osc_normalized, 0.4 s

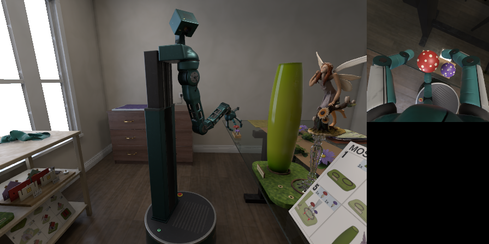R 345 422 75, 42 32 -85, 20 -94 -26, 67, tips 0 -42 152, 36 21 153, -36 21 152. Base. Camera 415 -1021 458, -34 91 -24, 94 34 -2

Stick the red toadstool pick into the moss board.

[0.010, 0.006, -0.017, 0.000, 0.000, 0.000, 0.17, 0.000, 0.031, 0.000, -0.034, -0.018, 0.000, 0.027, -0.012, 0.000, 0.000, 0.000, 0.000]
